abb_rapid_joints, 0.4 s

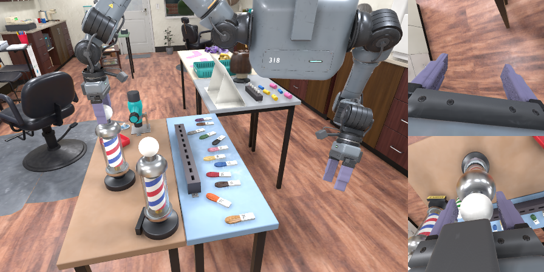R joints -13 140 -37 106 -26 34 -172, 326 -615 288, 0 0 -100, -95 -31 0, 70. L joints -30 3 -18 140 13 -82 93, 326 137 118, 42 -20 -88, -90 -5 -42, 94. Torso joints 537. Camera 1006 -120 641, -85 -19 -50, -21 98 -2
T_ROB_R: MoveAbsJ [-13.5,139.9,-36.7,105.9,-26.1,34.4,-171.9], vmax, fine, tool0;
T_ROB_R: g_MoveTo 69.9;
T_ROB_L: MoveAbsJ [-29.8,3.5,-18.0,139.5,12.6,-82.1,93.1], vmax, fine, tool0;
T_ROB_L: g_MoveTo 94.0;
Set_torso [536.7];

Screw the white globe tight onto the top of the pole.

T_ROB_R: MoveAbsJ [-13.5,139.9,-36.7,105.8,-26.0,34.5,-172.3], vmax, fine, tool0;
T_ROB_R: g_MoveTo 44.9;
T_ROB_L: MoveAbsJ [-29.8,3.4,-18.0,139.5,12.6,-82.2,93.1], vmax, fine, tool0;
